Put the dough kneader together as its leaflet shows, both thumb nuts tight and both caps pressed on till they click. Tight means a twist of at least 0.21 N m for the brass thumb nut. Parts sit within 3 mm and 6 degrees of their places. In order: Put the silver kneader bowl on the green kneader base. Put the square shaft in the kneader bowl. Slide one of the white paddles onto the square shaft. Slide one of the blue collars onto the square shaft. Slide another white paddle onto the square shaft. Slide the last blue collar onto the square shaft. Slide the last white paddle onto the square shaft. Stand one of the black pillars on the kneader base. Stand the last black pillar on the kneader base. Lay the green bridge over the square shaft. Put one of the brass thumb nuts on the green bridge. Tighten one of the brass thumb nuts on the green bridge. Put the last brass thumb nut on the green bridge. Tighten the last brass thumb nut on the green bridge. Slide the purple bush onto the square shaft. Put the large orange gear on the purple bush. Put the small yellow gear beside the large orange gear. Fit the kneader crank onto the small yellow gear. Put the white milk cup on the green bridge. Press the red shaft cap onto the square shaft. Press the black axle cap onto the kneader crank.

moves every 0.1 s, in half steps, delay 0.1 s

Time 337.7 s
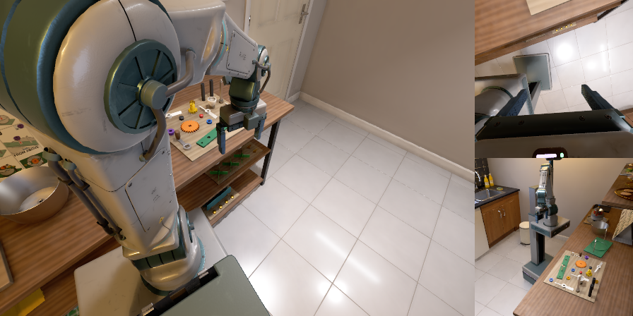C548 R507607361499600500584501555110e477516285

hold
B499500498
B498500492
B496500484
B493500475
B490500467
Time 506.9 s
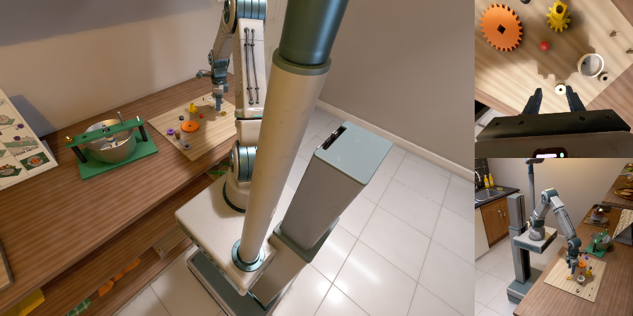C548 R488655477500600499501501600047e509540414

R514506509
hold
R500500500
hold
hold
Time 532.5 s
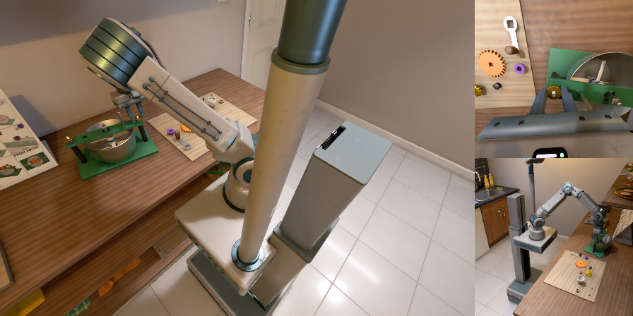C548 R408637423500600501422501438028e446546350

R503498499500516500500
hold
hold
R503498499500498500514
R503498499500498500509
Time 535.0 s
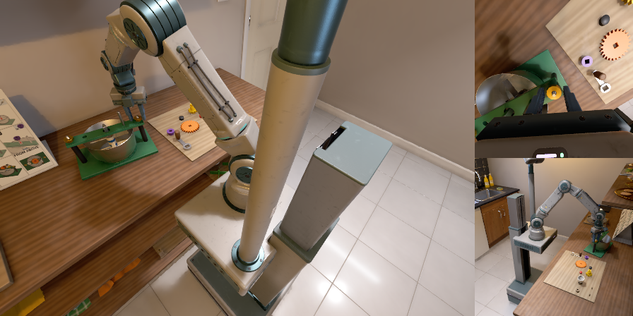C548 R408637423500600501593499537037e463534370

R500500500501386498500
R500500500499386497500
R500500500499386497500
R500500500499386497500
R500500500501386498500
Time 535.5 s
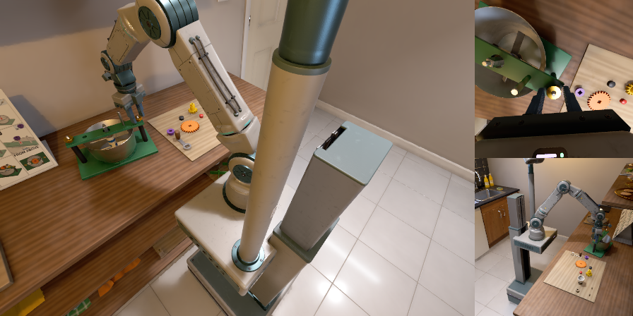C548 R408637423500600501517499598037e468533377

R502500501501386498500
R502500501499386497500e511500518
R500500500499388497500
R498500499499388497500
R500500500501386498500
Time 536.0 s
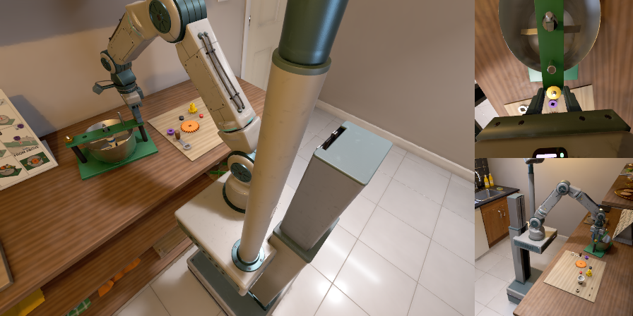C548 R408637423501600501426500567037e472533382

R502500501501388498500
R500500500501404498500
R500500500501426498500
R500500500500458500500
R500500500500484500500
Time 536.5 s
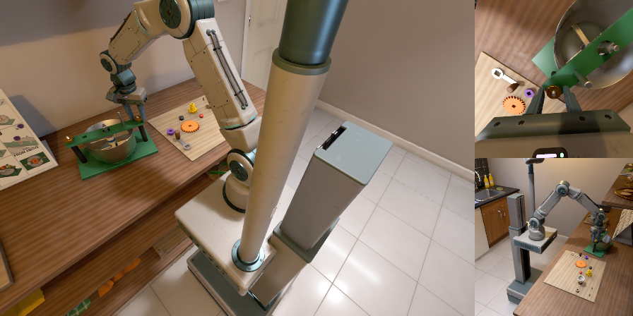C548 R408637423501600502400501499037e475533387

hold
R500500500
hold
R500500500500500500463
R500500500
hold
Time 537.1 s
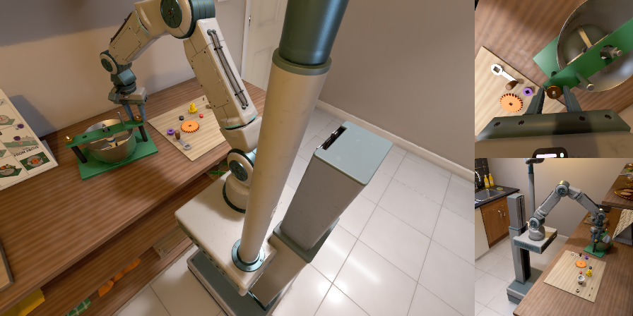C548 R408637423501600502400501498028e475533387

hold
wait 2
R500500500499526502500
R500500500499556502500
R500500500499584502500
R500500500499600502500
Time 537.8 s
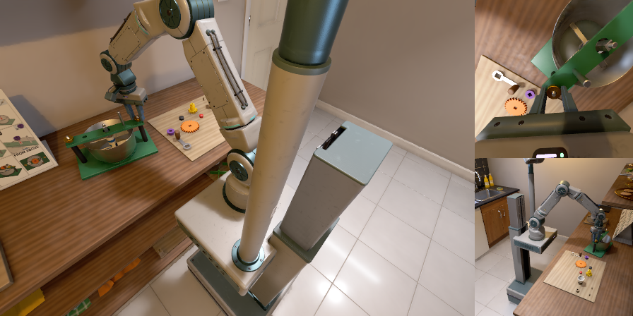C548 R408637423501600502403500523028e473533385

R500500500500610504500
R500500500500612504500
R500500500501610503500
R500500500501610503500
R500500500501612503500e481500469
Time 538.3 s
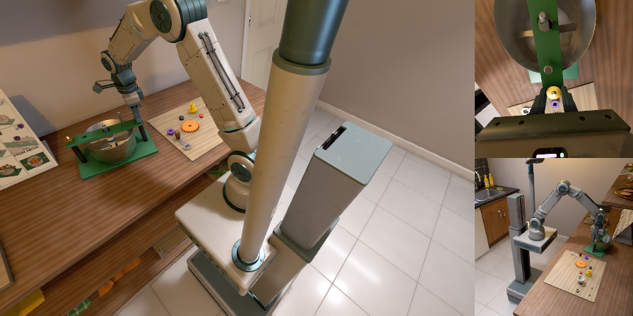C548 R408637423500600501464499593028e470533380

R500500500501612503500
R500500500501610503500
R500500500501610503500
R500500500501612503500
R500500500499612502500
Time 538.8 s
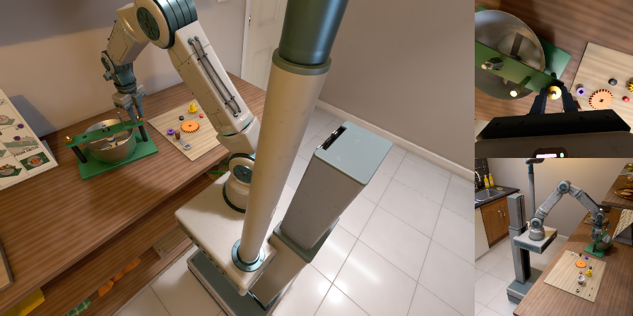C548 R408637423500600501558499581028e465533373

R500500500499610502500
R500498500501610503500
R500498500501612503500
R502498501501612503500
R502498501500612504500
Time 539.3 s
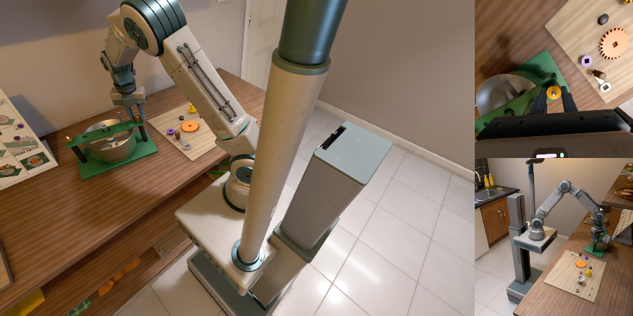C548 R408637423501600502600500496028e461535367

R502498501500612504500e477510469
R502500501501612503500
R502500501501610503500
R502500501501610503500
R502500501501610503500
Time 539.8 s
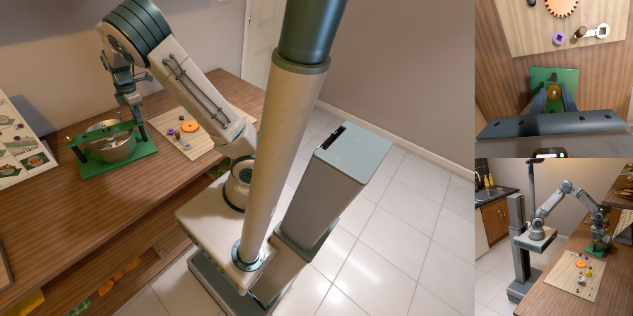C548 R408637423500600501552501414028e455538360

R502498501502612501500
R502498501502612501500
R503498499502612501500
R503498499502608501500
R503498499502594501500
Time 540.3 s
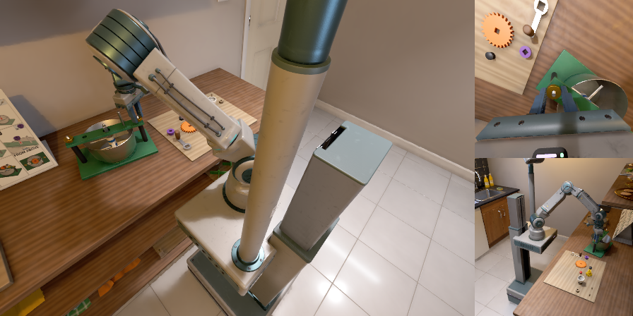C548 R408637423500600501457501410028e449544353

R503498499502572501500
R503498499502542501500
hold
hold
hold
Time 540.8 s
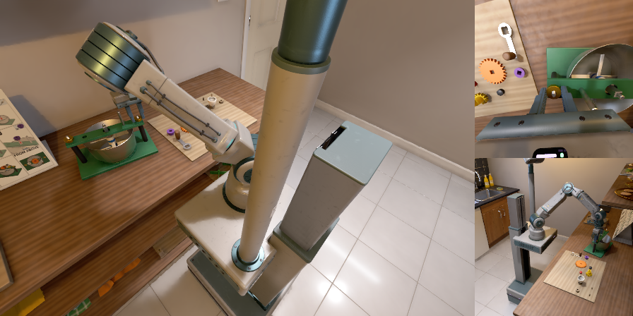C548 R408637423500600502422501437028e447546350

R503498499500500500515
R503498499500500500509
hold
R500502500501498498500
R500502500501484498500
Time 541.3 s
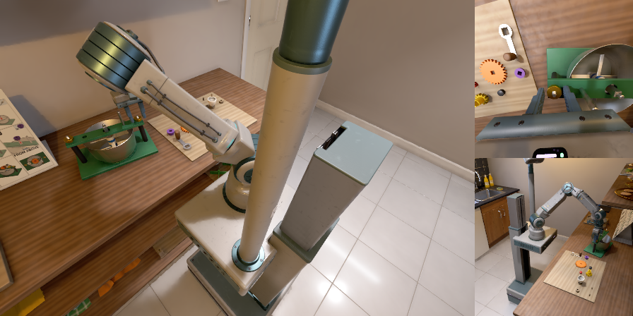C548 R408637423500600502422501437037e447546350

R500500500501458498500e506496507
R500498500498430499500
R500500500498406499500
R499500502501392498500
R500500500501386498500
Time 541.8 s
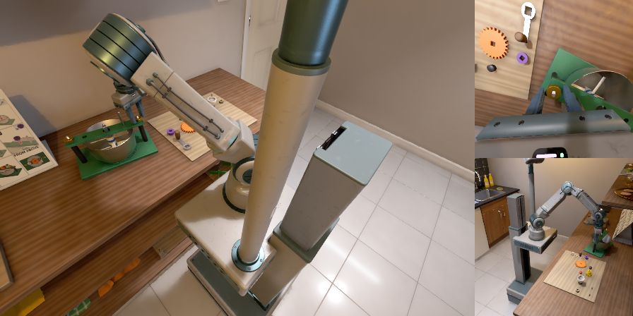C548 R408637423500600502476502403037e451542355

R500498500499386497500
R502498501499386497500
R500500500499386497500
R500500500499386497500
R499498502500386500500e519488525
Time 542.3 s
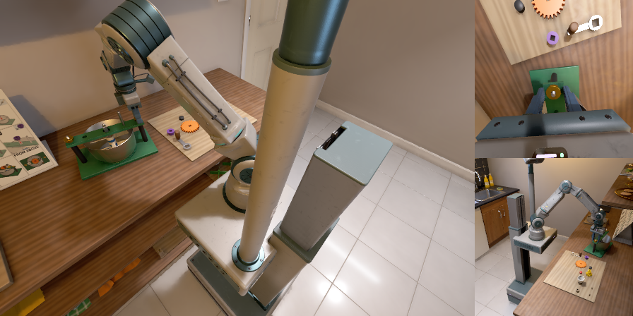C548 R408637423500600502570501429037e457537362

R502500501500386500500
R501500498499386497500
R500500500499386497500
R499500502499388497500
R500498500501388498500
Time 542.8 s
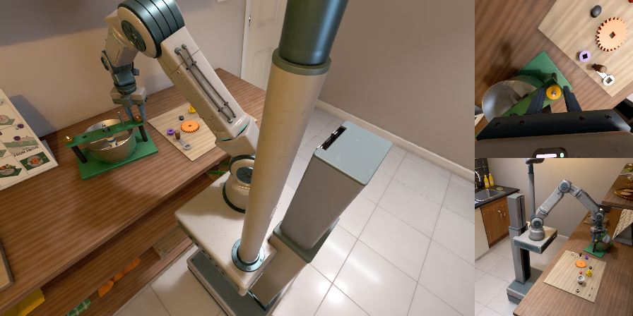C548 R408637423500600501598500522037e462534369

R500498500501386498500
R500500500499386497500
R500500500499386497500
R500500500501386498500
R502500501501386498500
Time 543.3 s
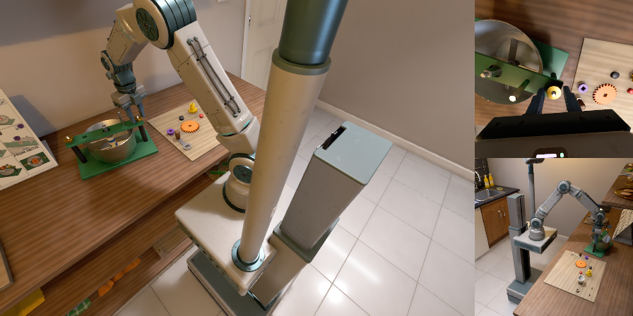C548 R408637423500600501533499594037e467533376

R502500501499386497500
R500500500499386497500
R500500500501386498500
R500500500501386498500e512498517
R500500500501386498500
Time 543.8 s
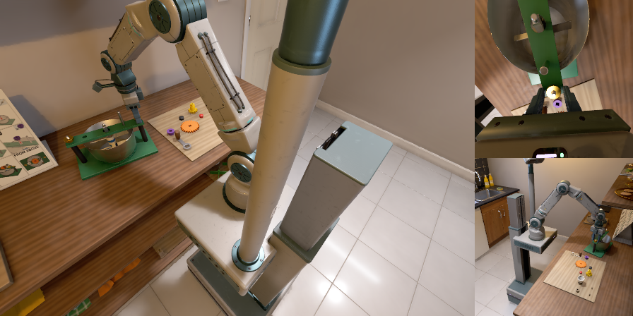C548 R408637423500600501437499578037e471533382

R500500500499388497500
R502500501499388497500
R502500501501396498500
R500500500501412498500
R498500499500440500500
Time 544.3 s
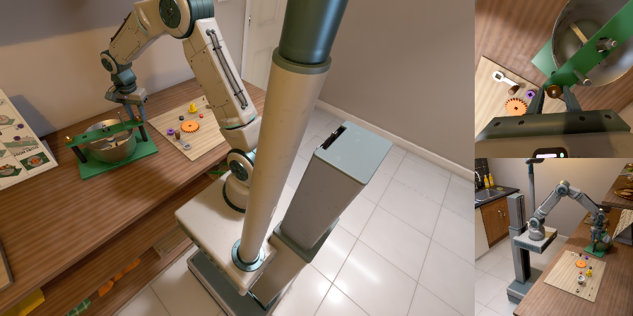C548 R408637423501600502400501496037e475533387

R500500500500472500500
hold
hold
hold
R499500502500500500463
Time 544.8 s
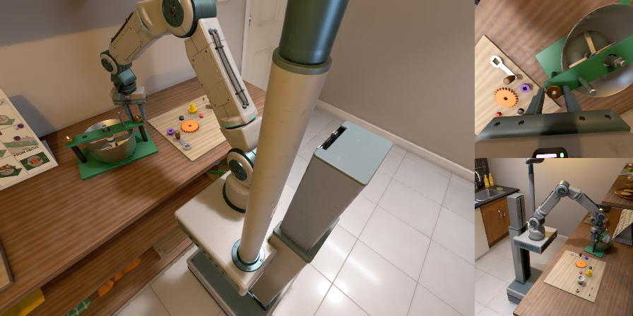C548 R408637423500600502401501484037e475533388

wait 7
R502500501
hold
hold
R502500501500526500500
R502500501499554502500
